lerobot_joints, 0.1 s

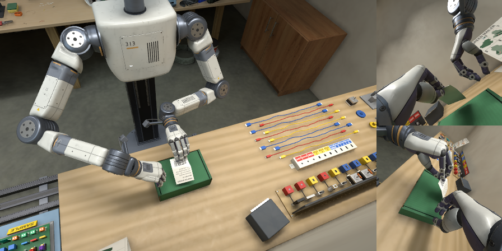R joints 51 39 -60 99 81 -64 -33, 513 -89 145, 0 1 -100, 18 98 1, 12, tips 15 33 124, 21 60 125, 4 61 125, -13 61 121, -27 63 109. L joints 16 25 -69 118 115 71 -104, 484 25 182, 82 1 -57, -57 9 -82, 0, tips 15 -40 124, 21 -49 125, 4 -52 125, -13 -49 120, -27 -48 110. Torso joints 758. Base. Camera 874 -139 1002, -52 26 -81, 35 93 7
{"right_j1.pos": 50.9, "right_j2.pos": 39.3, "right_j3.pos": -60.3, "right_j4.pos": 98.7, "right_j5.pos": 80.9, "right_j6.pos": -64.2, "right_j7.pos": -33.0, "right_grip.pos": 13, "right_thumb_x.pos": 15.3, "right_thumb_y.pos": 33.3, "right_thumb_z.pos": 124.0, "right_index_x.pos": 21.2, "right_index_y.pos": 60.4, "right_index_z.pos": 125.4, "right_middle_x.pos": 4.1, "right_middle_y.pos": 60.5, "right_middle_z.pos": 124.9, "right_ring_x.pos": -12.7, "right_ring_y.pos": 61.0, "right_ring_z.pos": 121.2, "right_little_x.pos": -27.3, "right_little_y.pos": 63.1, "right_little_z.pos": 109.2, "left_j1.pos": 16.4, "left_j2.pos": 24.9, "left_j3.pos": -69.2, "left_j4.pos": 117.5, "left_j5.pos": 115.4, "left_j6.pos": 70.7, "left_j7.pos": -103.6, "left_grip.pos": 0, "left_thumb_x.pos": 14.9, "left_thumb_y.pos": -40.1, "left_thumb_z.pos": 124.4, "left_index_x.pos": 20.6, "left_index_y.pos": -49.4, "left_index_z.pos": 125.2, "left_middle_x.pos": 4.0, "left_middle_y.pos": -52.3, "left_middle_z.pos": 125.1, "left_ring_x.pos": -12.6, "left_ring_y.pos": -48.8, "left_ring_z.pos": 120.5, "left_little_x.pos": -27.4, "left_little_y.pos": -48.5, "left_little_z.pos": 109.5, "t1.pos": 758.5, "forward.pos": 0.0, "left.pos": 0.0, "turn_left.pos": 0.0}

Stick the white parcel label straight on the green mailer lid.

{"right_j1.pos": 50.9, "right_j2.pos": 39.4, "right_j3.pos": -60.3, "right_j4.pos": 98.6, "right_j5.pos": 81.0, "right_j6.pos": -64.1, "right_j7.pos": -33.1, "right_grip.pos": 13, "right_thumb_x.pos": 15.0, "right_thumb_y.pos": 32.7, "right_thumb_z.pos": 124.2, "right_index_x.pos": 21.2, "right_index_y.pos": 60.5, "right_index_z.pos": 125.4, "right_middle_x.pos": 4.1, "right_middle_y.pos": 60.3, "right_middle_z.pos": 124.8, "right_ring_x.pos": -12.7, "right_ring_y.pos": 61.0, "right_ring_z.pos": 121.2, "right_little_x.pos": -27.4, "right_little_y.pos": 63.3, "right_little_z.pos": 109.3, "left_j1.pos": 16.6, "left_j2.pos": 25.3, "left_j3.pos": -69.1, "left_j4.pos": 117.8, "left_j5.pos": 115.9, "left_j6.pos": 70.2, "left_j7.pos": -103.6, "left_grip.pos": 0, "left_thumb_x.pos": 18.2, "left_thumb_y.pos": -59.1, "left_thumb_z.pos": 116.6, "left_index_x.pos": 20.6, "left_index_y.pos": -42.4, "left_index_z.pos": 122.4, "left_middle_x.pos": 4.6, "left_middle_y.pos": -47.6, "left_middle_z.pos": 123.1, "left_ring_x.pos": -12.6, "left_ring_y.pos": -49.1, "left_ring_z.pos": 120.8, "left_little_x.pos": -27.4, "left_little_y.pos": -48.4, "left_little_z.pos": 109.5, "t1.pos": 758.4, "forward.pos": -0.1, "left.pos": 0.1, "turn_left.pos": 0.0}
